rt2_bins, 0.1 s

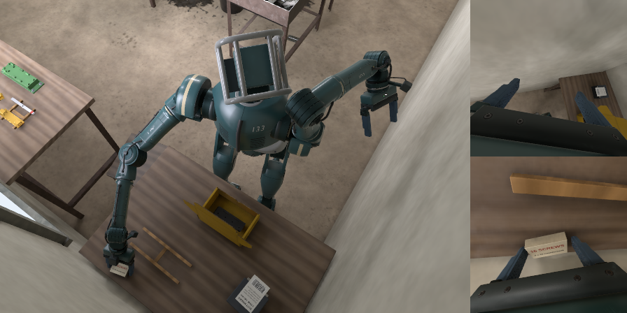R 685 -328 816, 50 1 -86, -3 100 -1, 87. L 5 437 1291, 48 43 -76, 78 -60 16, 110. Base. Camera 678 202 2227, -40 -17 -90, -34 94 -2

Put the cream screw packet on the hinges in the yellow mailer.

0 128 128 128 128 128 128 147 128 128 128 128 128 128 0 128 128 128
